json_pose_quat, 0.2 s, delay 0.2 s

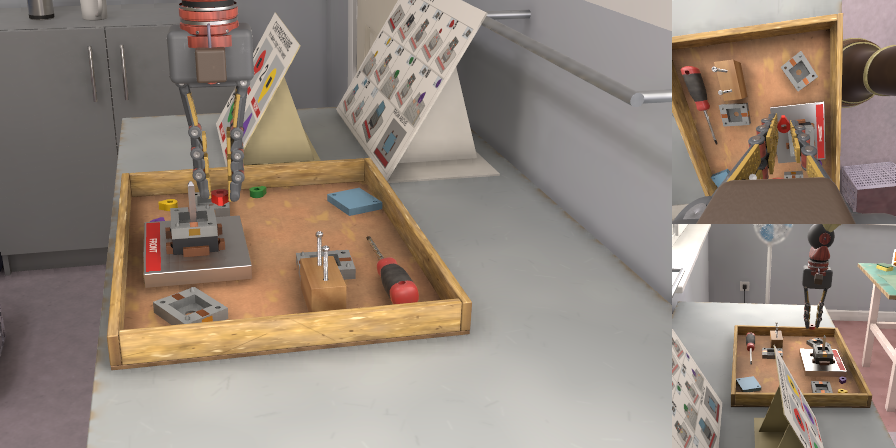R 532 128 135, 1 -1 -100, -100 -7 -1, 20. Base. Camera 616 -842 494, 5 92 -40, 100 -6 0
{"arm": {"position": [0.532, 0.128, 0.135], "rotation": [0.000, 0.730, -0.684, 0.005], "gripper": 0.020}, "base": [0.000, 0.000, 0.000]}

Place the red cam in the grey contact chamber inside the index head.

{"arm": {"position": [0.493, 0.185, 0.144], "rotation": [0.001, 0.752, -0.659, -0.001], "gripper": 0.010}}
